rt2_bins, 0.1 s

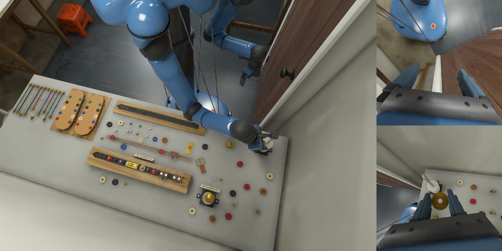R 576 -39 1052, 32 47 -82, 82 -57 0, 40. L 237 238 876, 0 0 -100, 0 100 0, 94. Base. Camera 607 -420 1953, -30 18 -94, 59 80 -4

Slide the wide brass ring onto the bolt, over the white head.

0 131 145 134 128 128 128 168 128 128 128 128 128 128 0 128 128 128
